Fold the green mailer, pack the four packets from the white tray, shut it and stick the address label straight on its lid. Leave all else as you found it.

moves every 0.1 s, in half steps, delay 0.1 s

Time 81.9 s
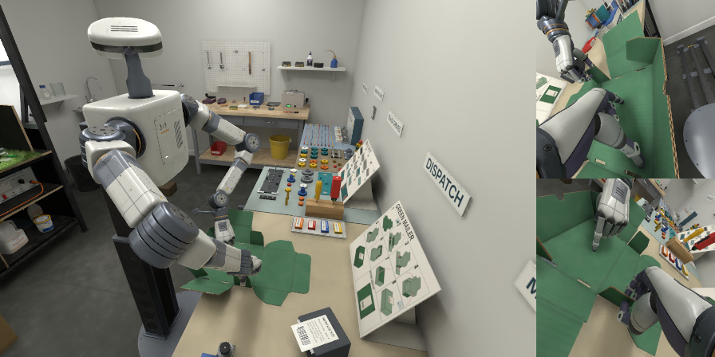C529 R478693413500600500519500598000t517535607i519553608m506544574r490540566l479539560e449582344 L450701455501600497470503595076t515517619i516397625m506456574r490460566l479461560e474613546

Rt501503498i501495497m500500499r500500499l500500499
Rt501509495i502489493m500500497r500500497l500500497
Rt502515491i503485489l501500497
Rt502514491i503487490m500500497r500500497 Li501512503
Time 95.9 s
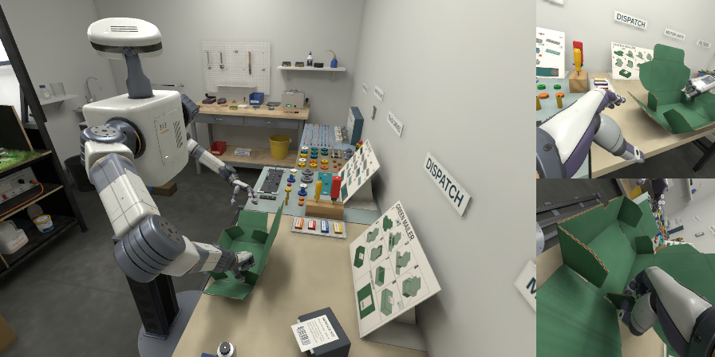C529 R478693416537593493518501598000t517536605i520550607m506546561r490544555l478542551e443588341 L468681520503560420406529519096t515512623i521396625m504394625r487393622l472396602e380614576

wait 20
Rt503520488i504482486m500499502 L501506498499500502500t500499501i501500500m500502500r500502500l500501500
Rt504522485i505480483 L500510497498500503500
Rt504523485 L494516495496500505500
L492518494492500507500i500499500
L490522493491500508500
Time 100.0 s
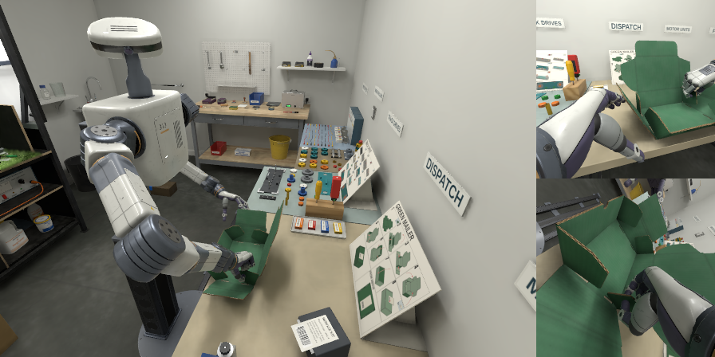C529 R478693416537593493518501598000t517536605i519550607m506546561r490544555l478542551e443588341 L460682495526569432410542509096t515511623i521396625m504395625r487395622l472397602e360620553

R504514495 L491494438522494477500
R499514494 L492500441522496477500
R496516495502498501500 L494506445520496477500
R494518495 L494510451518496479500e479500402
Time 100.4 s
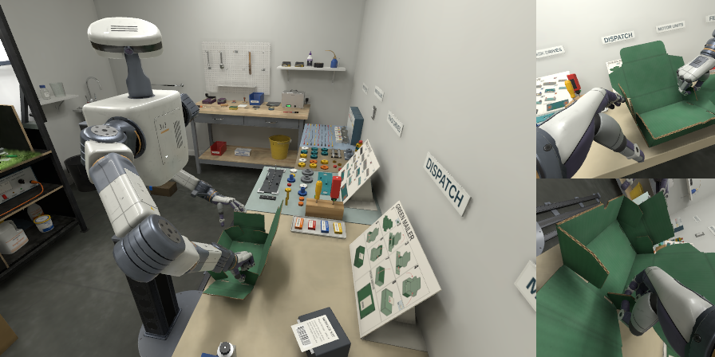C529 R478693416537592492518501598000t517536605i519550607m506546561r490544555l478542551e442588341 L458681484540573445417554512096t515511623i521395625m504395625r487395622l472397602e352621535

R494518495 L496514459516494482500e487498415
R494520495500500500500 L499512472514494485500e493498440
R494520495498500499500 L502510481510496490500i501501500
R492522497498500499500
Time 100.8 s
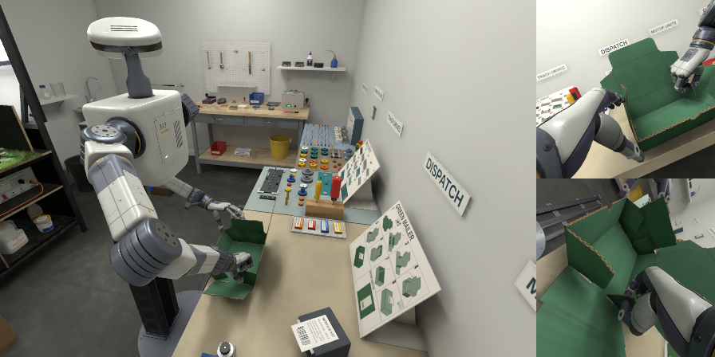C529 R477694416538592494517500599000t517536605i519550607m506546561r490544555l478542551e441589340 L457683476551573455424563516096t515511623i521395624m504395625r487395622l472397602e349620517

R494520498498500499500 L502504494
R495520496
R498518496500500500500
R498518496 Li501499500
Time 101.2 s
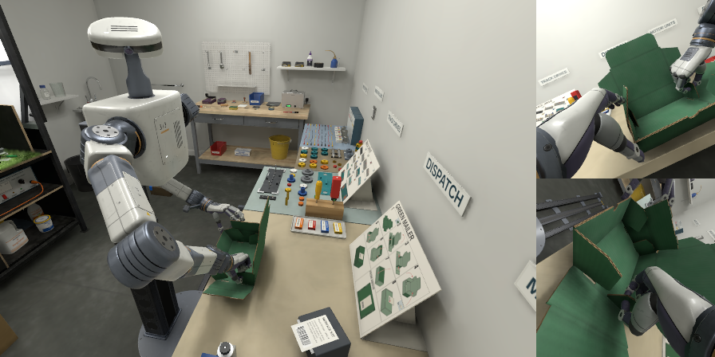C529 R476695416541591492517501599000t517536606i519550607m506546560r490544555l478542551e439591340 L457683475554572457426565516096t515511623i521397625m504395625r487395622l472397602e349620514

hold
hold
hold
Li502501500
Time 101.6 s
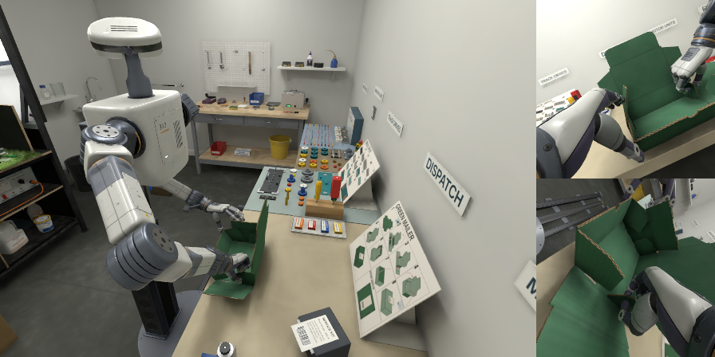C529 R475695416542591492516501599000t517536606i519550607m507546560r490544555l478542551e439592340 L457683475553573457425565516096t515511623i520395624m504395625r487395622l472397602e349620514

hold
Lt500498501i501503501m500502500r500502500l500506504
Lt500489501i501512501m500512500r500512500l501521507
L505502496t500488501i500511501r500512500l501512505e503502510
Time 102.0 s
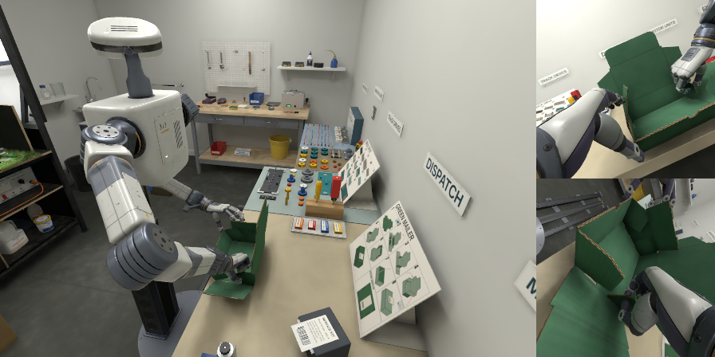C529 R475695416542591492516501599000t517536606i519550607m507546560r490544555l478542551e439592340 L457683475553573457425565516096t515511623i521396625m504396625r487395622l472398603e349620514

L506500495503500500500t500488501i500512501m500512500r500512500l501506502e503504512
L508498493t500504500i501512500m500512500r500512500l500507500e503504510
L508498493504498498500i501513500m500512500r500512500l500507501e501502506
L510498493i501513500m500511500r500511500l500506500e502502504
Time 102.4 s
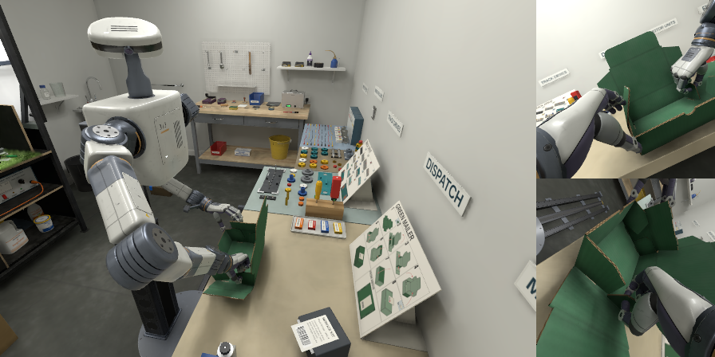C529 R475695416542591492516501599000t517536606i519550608m507546560r490544555l478542551e439592340 L458683475554573457426565517077t515499626i520404625m504411625r487411622l472412609e349621515

L509500492504500498500i501513500m500505500r500505500l500502500e505504506
L510500490504502498500t500496501i501503501m499500500r500501500l500501500e507506508
L510502490505504496500t501474502i500512500m500504499r500501500e509510512
L510504490506506495500t502455498i500520498m500510497e511512516
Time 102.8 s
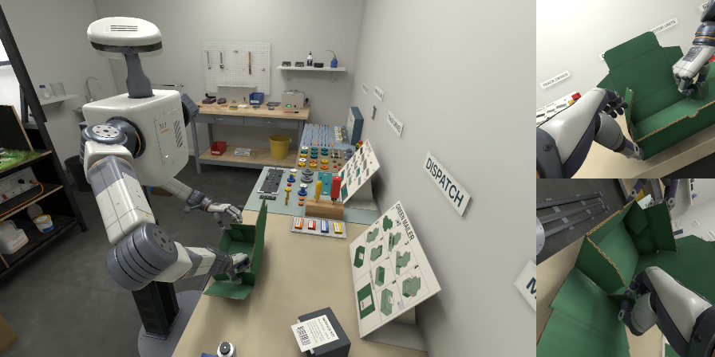C529 R475695416541591492516501599000t517536606i519550608m507546560r490544555l478542551e439592340 L459682474556572459427566517075t515507624i520414625m504420626r487421622l472419609e350621516

R502512497 L510506487508506496500t504448493i500525496m500513496r500501500e511512518
R504512498 L508506486513504500500t503466494i500518497m500507498e510508520
R504510501 L506504485515504504500t503472487i500526494m500520498r500511500l500511500e509506522
R503508502 L506504485517506508500t501491494i500517497m500516500r500521500l500521500e510506527
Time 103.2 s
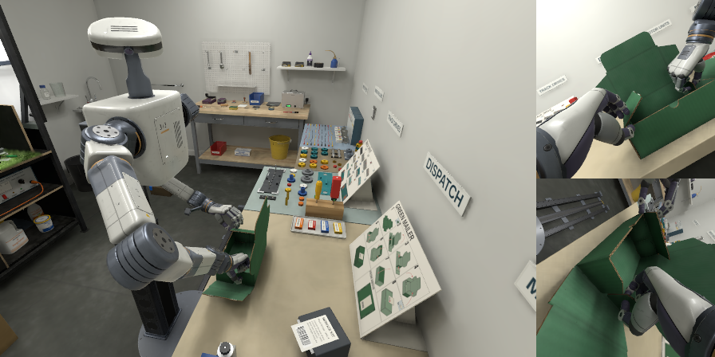C529 R476696416541591492517501599000t517536606i519550608m507546561r490544555l478542551e439592340 L461683472556573461429567523017t516463623i520432624m504432622r487421622l472419609e351623519

R502506504 L506504485517506510500t501503498i501509499m500510500e516510542
R502506504 L506506489519506514500t498528507i501482504m500482503r500494499l501494500
R502504504 L503510490520508517500t498530506i501476503m500477503l500483500
R502504504 L503508492516506515500t499521504i501475502m501477503
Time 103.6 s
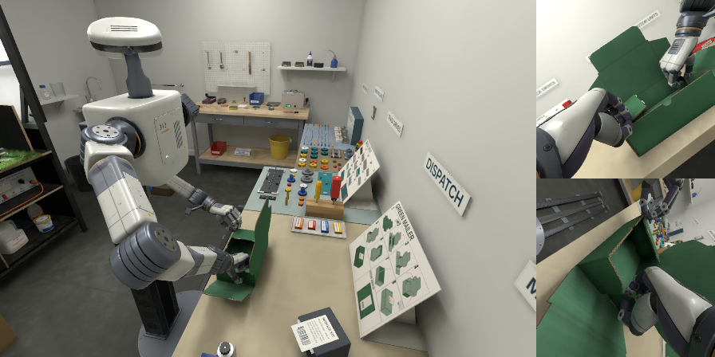C529 R476695416541591492517501599000t517536606i519550608m506546561r490544555l478542551e440592340 L461683470550580468426559533008t516464621i521441623m504442622r487438622l472436610e354624527

R502506504502500501500 Li500485500r500492500l500493499
L503502500t500501500i500491500m500498500
R500506500 Li500497500
R500500500500500500500 L500500500i500504500m499503500
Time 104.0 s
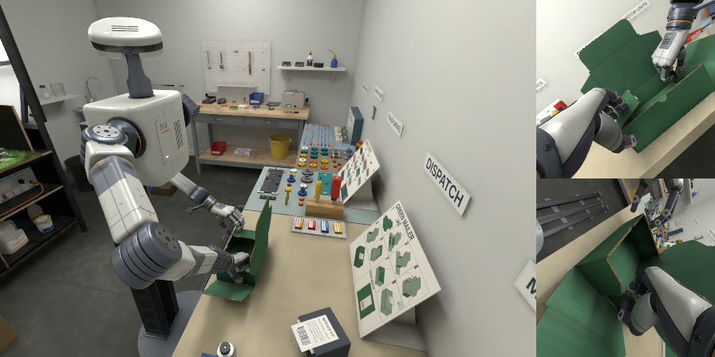C529 R476695417541591492517501598000t517536606i519550608m506546561r490544555l478542551e440592340 L461684469544586473424552539052t515485625i521415625m504420625r487423621l472420609e359626536

Li500508500m500503500
Lm500503500
Li500507500m500502500
Li500506500
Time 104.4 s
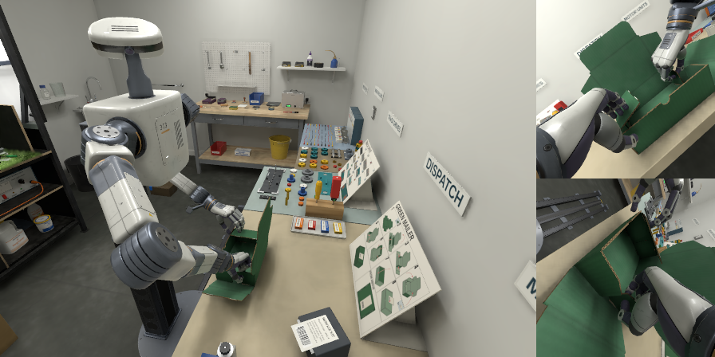C529 R476695417541591492518501598000t517536606i519550608m506546561r490544555l478542551e440591340 L461684469544585473424552539049t515484624i521418625m504422625r487422621l472420609e359626536

Li500506500
Li500506500m500499500
R499506502502500501500 L501504498503502502500i500506500
R498510503503500502500 L500506497507502508500
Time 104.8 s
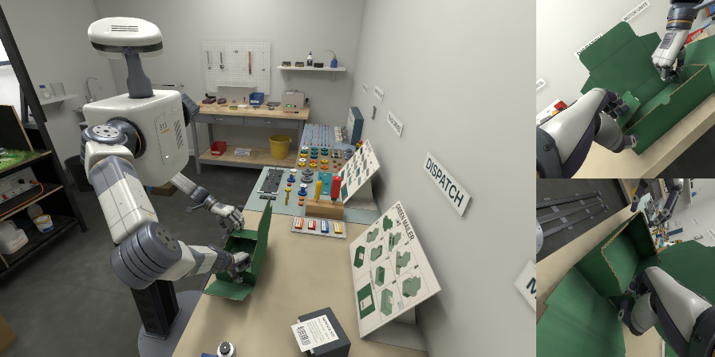C529 R476695417541591492518501598000t517536606i519550608m506546561r490544555l478542551e440591340 L461684469544585473424552539047t515484624i521421626m504423625r487422621l472420609e359626537

L502506497513506512500i500505499
L504506495520510517500
R499508502 L505506496526512519500
L502506497530514520500i500503500
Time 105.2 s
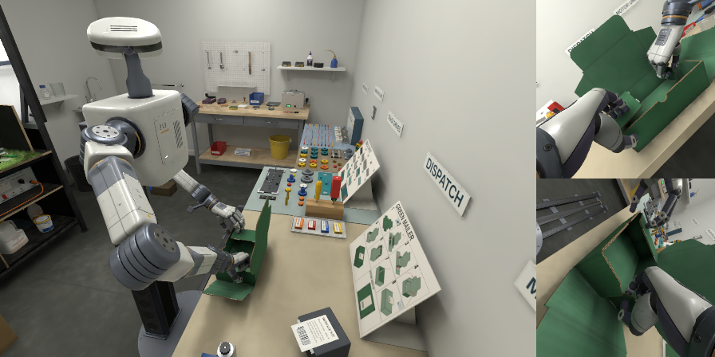C529 R476695417541591493518500598000t517536606i519550608m506546561r490544555l478542551e440592340 L461684469537590478422543545046t515484624i521424625m504422625r487422621l472420609e368629546

L502506494533512520500
L502506491536510519500i500501500
L502506491530508517500i500498500m501501501
L500506493522506514500i500496500
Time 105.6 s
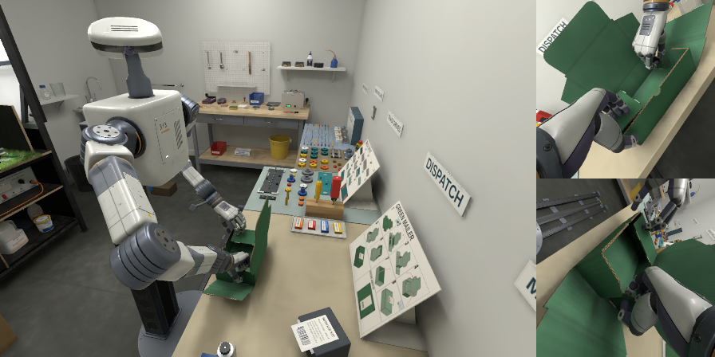C529 R476695417541591493518500598000t517536606i519550608m506546561r490544555l478542551e440592340 L461685469525597496422523558045t515484624i521426625m503422624r487422621l472420609e384634553

L501506496513502510500
Lm501501501
Lm501501501
hold
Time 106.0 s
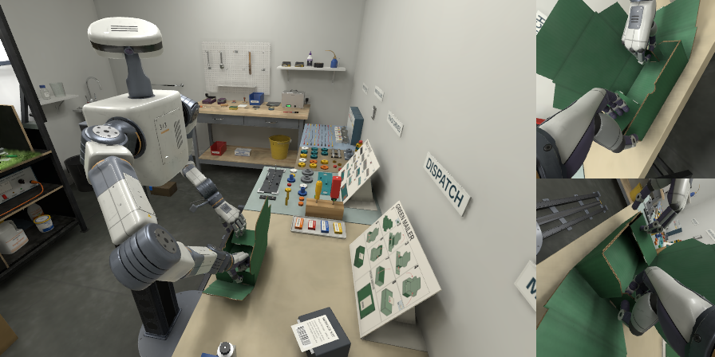C529 R476695417541591493518500598000t517536606i519550608m506546561r490544555l478542551e440592340 L461685468519598506422511562047t515484624i521423625m504422625r487422621l472420609e389637551

Rt503523483i505480481
Lm500502501
hold
Lt500504500i500496500m500498501r500496500l500496500
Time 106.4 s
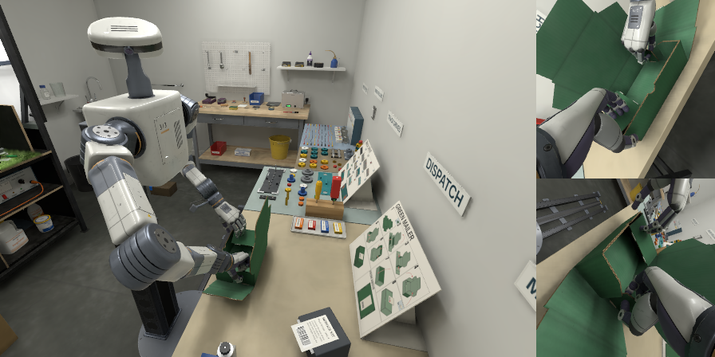C529 R476695417541591493518500598000t517536606i519550608m506546561r490544555l478542551e440592340 L461685468519598506422511562047t515484624i521423625m504422626r487422621l472420609e389637551

L502504501499502502500t500508500i500492500m500492500r500492500l500492500
L500504503m500491500
L502502504500504503500m500491500
L502502504499504504500m500494500
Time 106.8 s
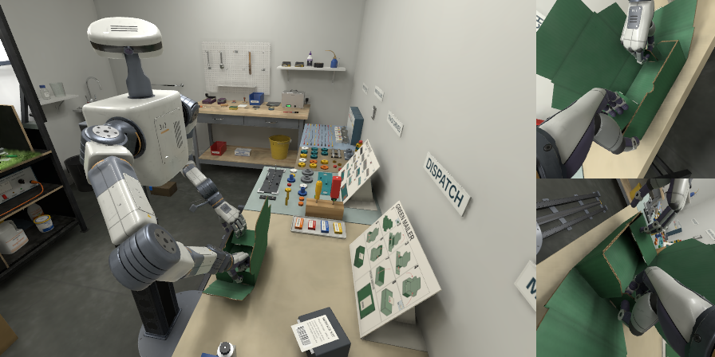C529 R476695417541591493518500598000t517536606i519550608m506546561r490544555l478542551e439592340 L460686468518598505423511563059t515490624i521416625m504417626r487415621l472412609e389637552

L505502506499508504500
L505502506496512505500m500497500
L510502507496522505500
L512502507495530506500m500499500
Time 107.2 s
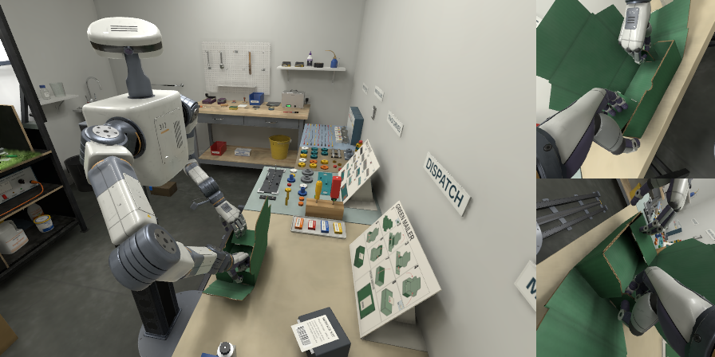C529 R476695417541591493518500598000t517536606i519550608m506546561r490544555l478542551e439592340 L460686469516599504426509567064t515492624i521415625m504412625r487414621l472412609e393636555

L517502508494536508500
L518502506494536508500m500501501
L521502506494538508500m500501501
L519502504492538507500m499501501
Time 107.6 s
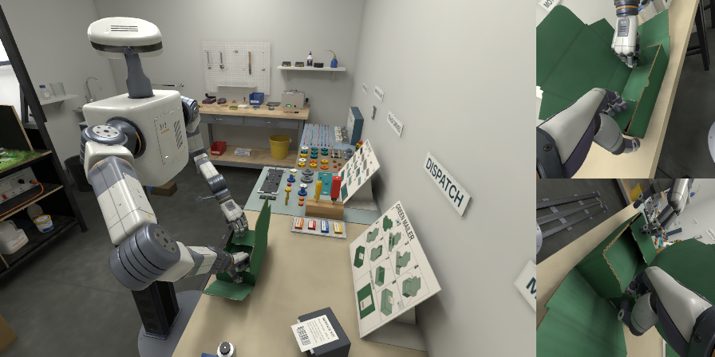C529 R476695417541591493518500598000t517536606i519550608m506546561r490544555l478542551e439592340 L462686471512599498442509581064t515492624i521415625m505412625r487414621l472412609e408631566

L519504504491538506500m499501500
L519504502489538504500
L522504501489538504500m500501500
L523504500488538503500m500501501
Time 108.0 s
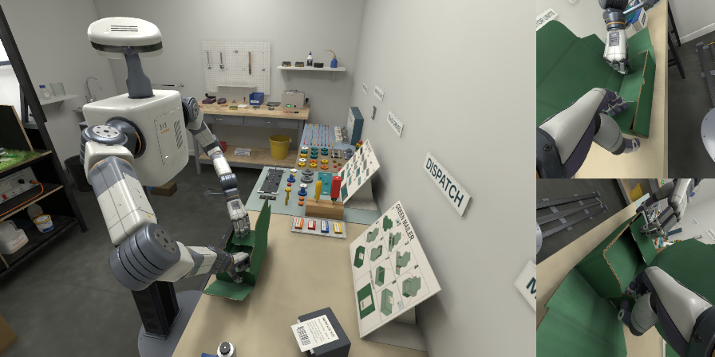C529 R476695417541591493518500598000t517536606i519550608m506546561r490544555l478542551e439592340 L465686471507599491465511593063t515492624i521415625m504414625r487414621l472412609e425624574

L523506500489538502500
L523506500489538502500
L521504498492530501500
L518502499493520500500e550474493
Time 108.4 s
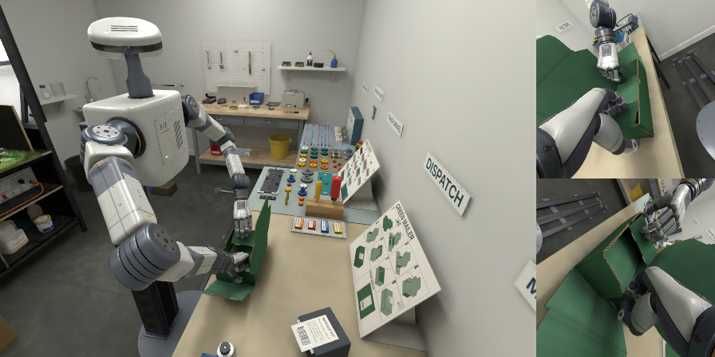C529 R476695417541591493518500598000t517536606i519550608m506546561r490544555l478542551e439592340 L468687472502599483491517598063t515492624i521415625m504414626r487414621l472412609e442614576

L510500497494510501500
L506500499497504500500
hold
Lm500501499
